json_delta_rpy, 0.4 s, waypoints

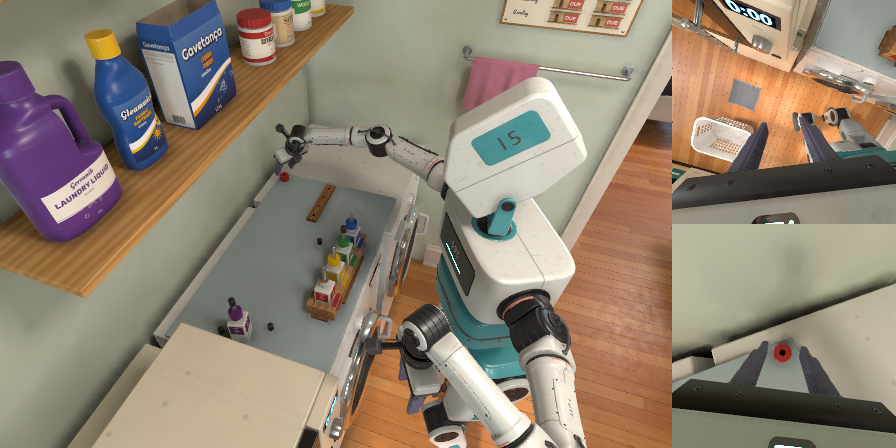R 555 -756 70, 27 -44 -86, -85 -53 0, 58. L 326 278 239, 0 0 -100, 0 -100 0, 60. Base. Camera 517 631 1121, -9 -70 -71, -99 14 -1

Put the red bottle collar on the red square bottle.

{"right": {"position": {"x": 1.7, "y": -0.1, "z": -38.4}, "rotation": {"roll": 0.0, "pitch": -0.3, "yaw": -0.3}}, "base": {"forward": 0.0, "left": -0.1, "turn_left": 0.0}}
